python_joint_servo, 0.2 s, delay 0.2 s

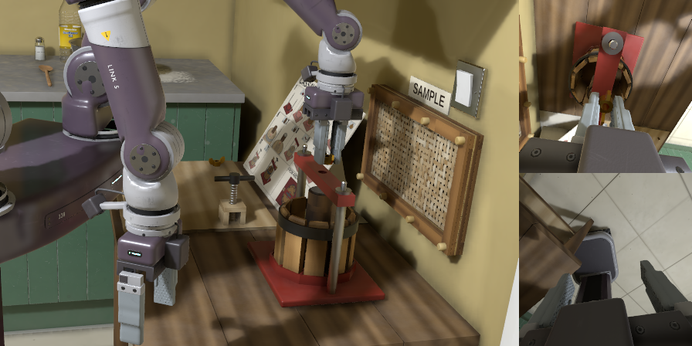R joints -7 -3 51 113 0 19 7, 312 -159 142, 0 0 -100, 0 -100 0, 94. L joints 14 18 23 88 -1 51 -71, 458 288 252, -1 1 -100, -85 -53 0, 20. Torso joints 749. Base. Camera 630 -905 624, -23 92 -33, 96 26 7
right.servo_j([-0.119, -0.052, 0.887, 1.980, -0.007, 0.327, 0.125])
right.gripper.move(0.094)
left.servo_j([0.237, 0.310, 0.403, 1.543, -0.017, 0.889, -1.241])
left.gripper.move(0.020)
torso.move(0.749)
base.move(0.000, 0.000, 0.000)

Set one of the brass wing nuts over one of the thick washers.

right.servo_j([-0.118, -0.054, 0.887, 1.981, -0.004, 0.327, 0.122])
left.servo_j([0.086, 0.410, 0.338, 1.414, -0.010, 0.980, -0.955])
left.gripper.move(0.000)
